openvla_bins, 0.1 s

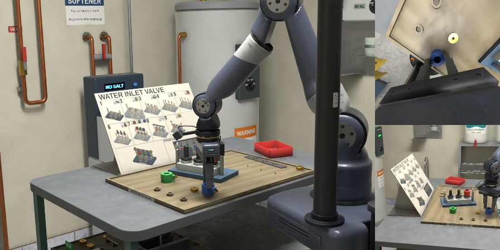R 59 162 1518, 2 98 19, -14 -19 97, 36. Base. Camera 501, -2 -98 -19

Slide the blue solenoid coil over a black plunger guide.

125 116 137 128 108 124 59 128 128 128
